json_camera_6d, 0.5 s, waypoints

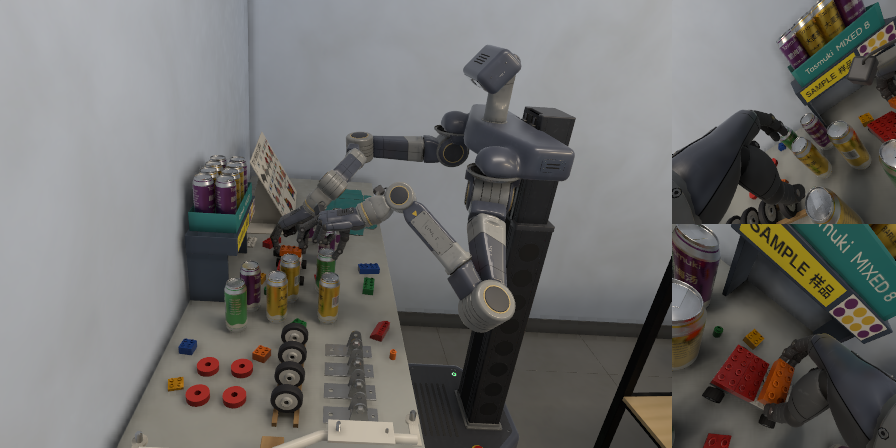R -136 74 1413, -6 91 42, -100 -7 1, 57, tips 16 9 125, 24 81 125, 6 81 125, -10 43 56, -22 42 51. L -41 59 1155, -43 82 38, 90 39 18, 73, tips 15 -3 124, 24 -91 125, 6 -91 125, -10 -40 66, -21 -39 59. Base. Camera 1568, 6 -91 -42
{"right": {"position": [-0.136, 0.074, 1.413], "rotation": [-0.037, 0.418, -0.908, -0.997, -0.072, 0.008], "gripper": 0.057, "thumb": [0.016, 0.009, 0.125], "index": [0.024, 0.081, 0.125], "middle": [0.006, 0.081, 0.125], "ring": [-0.010, 0.043, 0.056], "little": [-0.022, 0.042, 0.051]}, "left": {"position": [-0.041, 0.059, 1.155], "rotation": [-0.001, -0.423, 0.906, 0.905, 0.386, 0.181], "gripper": 0.073, "thumb": [0.015, -0.003, 0.124], "index": [0.024, -0.091, 0.125], "middle": [0.006, -0.091, 0.125], "ring": [-0.010, -0.040, 0.066], "little": [-0.021, -0.039, 0.059]}, "base": [0.000, 0.000, 0.000]}

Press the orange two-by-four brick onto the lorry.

{"right": {"position": [-0.138, 0.093, 1.423], "rotation": [-0.015, 0.413, -0.911, -0.998, -0.062, -0.012], "gripper": 0.042, "thumb": [0.018, 0.050, 0.115], "index": [0.022, 0.060, 0.121], "middle": [0.006, 0.061, 0.120], "ring": [-0.010, 0.043, 0.055], "little": [-0.021, 0.041, 0.051]}, "left": {"position": [-0.041, 0.059, 1.155], "rotation": [-0.001, -0.423, 0.906, 0.905, 0.386, 0.181], "gripper": 0.073, "thumb": [0.015, -0.002, 0.124], "index": [0.024, -0.091, 0.125], "middle": [0.007, -0.090, 0.125], "ring": [-0.010, -0.040, 0.066], "little": [-0.021, -0.039, 0.059]}, "base": [0.000, 0.000, 0.000]}
